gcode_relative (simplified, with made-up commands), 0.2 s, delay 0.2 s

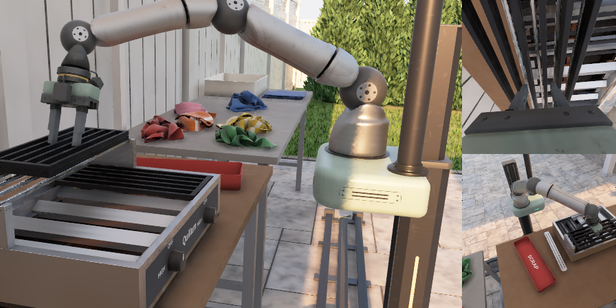R 663 353 196, 1 34 -94, -100 2 0, 46. Camera 111 1259 441, 20 -95 -26, -98 -21 3

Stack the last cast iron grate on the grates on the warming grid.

G91 G1 X-6.7 Y-2.8 Z12.4 A0.0 B0.0 C-3.0 S45.8
